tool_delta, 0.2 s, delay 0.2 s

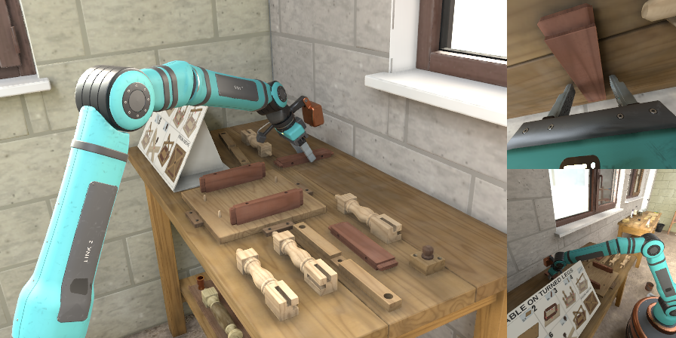R 122 550 1412, 46 87 20, -40 0 92, 65. Base. Camera 570, -3 39 92, 100 7 0

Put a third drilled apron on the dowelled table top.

R500501501500500500468 B500500500
